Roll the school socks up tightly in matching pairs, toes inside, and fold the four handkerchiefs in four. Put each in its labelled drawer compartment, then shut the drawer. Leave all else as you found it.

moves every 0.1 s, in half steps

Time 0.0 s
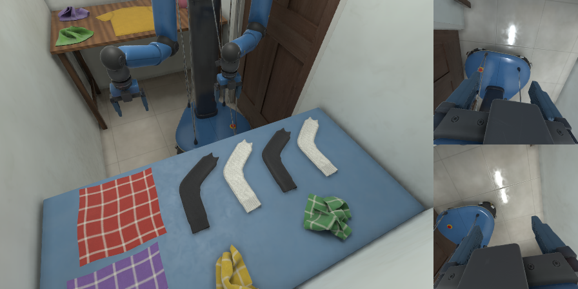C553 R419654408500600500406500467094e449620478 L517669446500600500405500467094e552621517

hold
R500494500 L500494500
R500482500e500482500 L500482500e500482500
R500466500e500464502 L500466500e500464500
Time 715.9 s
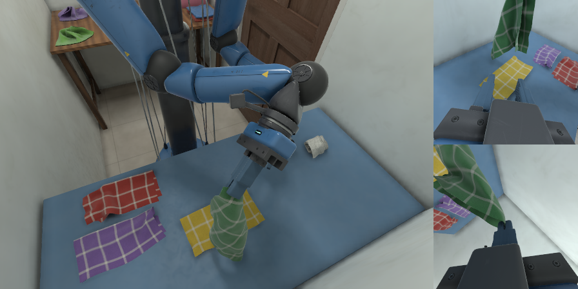C553 R509590289447556437535446423002e470575360 L535631331453542422414500552041e509591434

hold
hold
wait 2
L494500492500502500500
L487500483497506501497
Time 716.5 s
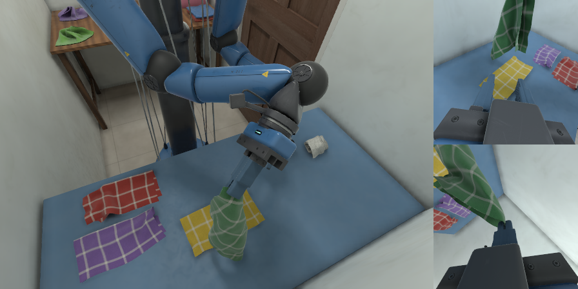C553 R509590289447556437535446423002e470575360 L534632330453542422415500552041e509591434

L482500474494508504500
L475500468494512506500
L471500462491514507500
L468502459491516507500
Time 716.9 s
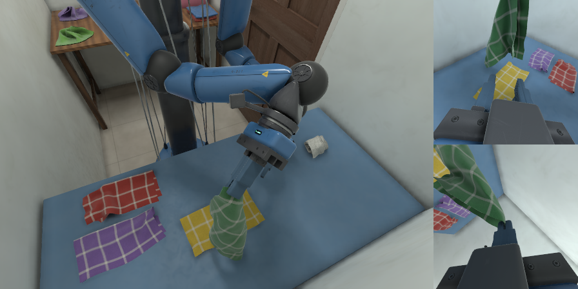C553 R509590289447556437535446423002e470575360 L529632323444535425419499559038e515592429

L469500457491516507500
L470500459491516507497
L471500462491514507500
L474500465492512506500
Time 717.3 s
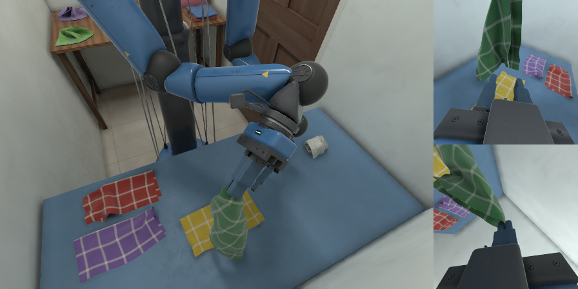C553 R509590289447556437535446423002e470575360 L522632314434527430427499569035e522593421

L480500474494510504500
L487500483497508503500
L494500492
hold
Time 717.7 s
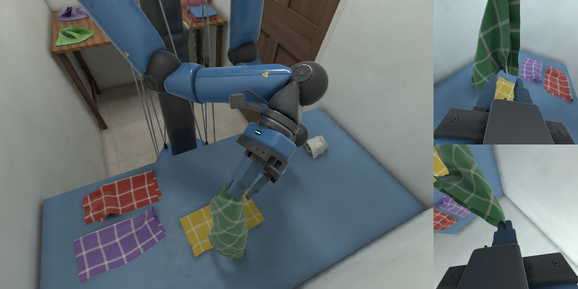C553 R509590289447556437535446423002e470575360 L519632310429523433431500573035e525593416

hold
hold
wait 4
L494502498
L492502493498500499497
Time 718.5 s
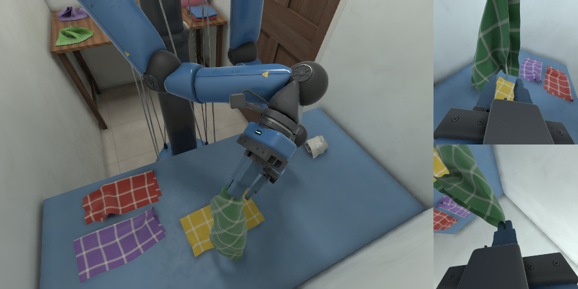C553 R509590289447556437535446423002e470575360 L518633309429523433431500573035e524593416

L487502489
L482504485
L479506482
L478506479500500500496
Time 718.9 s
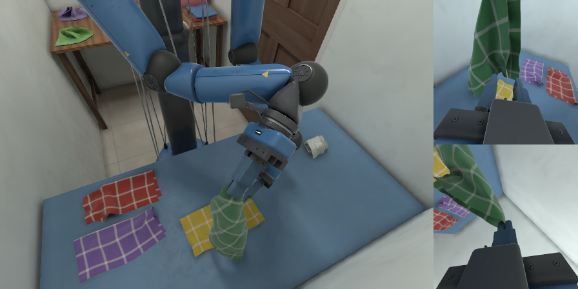C553 R509590289447556437535446423002e470575360 L514634306429523433431500573028e525593414

L478506479
L477506481
L479506482
L480504484
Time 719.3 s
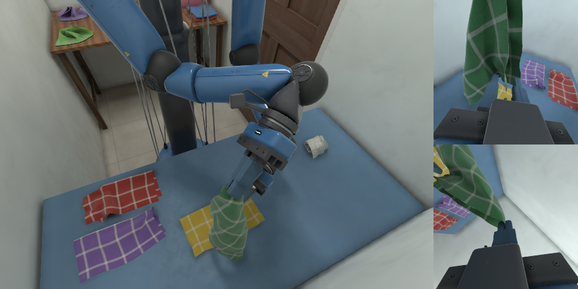C553 R509590289447556437535446423002e470575360 L509635302429523433431500573028e526593411

L486502486
L490502492500502500497
L495502496500500500497
hold
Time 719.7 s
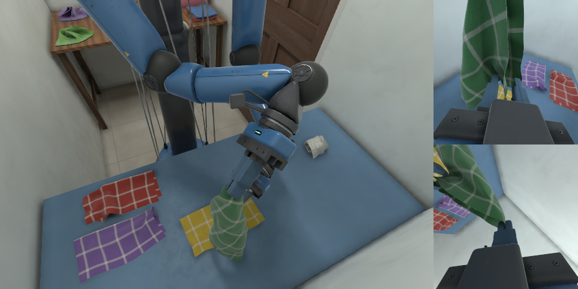C553 R509590289447556437535446423002e470575360 L507636300429523433431500573028e526592409

hold
hold
hold
hold
L500498500499500502475
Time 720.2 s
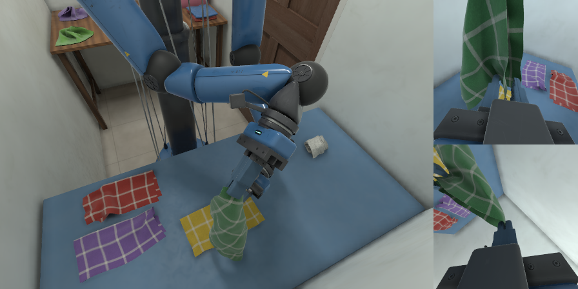C553 R509590289447556437535446423002e470575360 L507636300429523433431500573018e526592410

hold
hold
hold
hold
